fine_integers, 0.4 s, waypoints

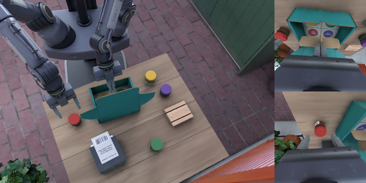R 532 -105 103, 38 14 -91, -34 94 0, 75. L 471 90 121, 50 7 -86, -14 99 0, 2. Base. Camera 901 82 1073, -39 11 -92, 19 98 4
53241,-10452,10333,-4725,26898,1025,7500,47145,9038,12085,-1805,26040,519,204,0,0,0

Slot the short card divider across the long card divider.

53227,-10457,10329,-4727,26898,1013,7500,47046,9033,6897,-1805,26042,522,29,-2,-6,-1
